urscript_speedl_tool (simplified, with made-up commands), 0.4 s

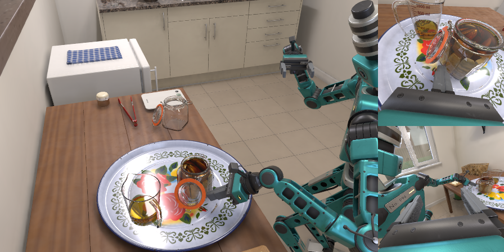R 424 518 1152, -13 7 -99, -99 5 13, 94. L 68 760 736, -81 56 19, 23 0 97, 0. Camera 821, -1 55 83, 100 1 0

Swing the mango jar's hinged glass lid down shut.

right: speedl(in_tool([0.000, 0.000, 0.000, 0.00, 0.00, 0.00]), a=5)
right: rq_move(0)
left: speedl(in_tool([-0.008, -0.007, 0.050, 0.01, -0.05, -0.01]), a=5)
left: rq_move(254)
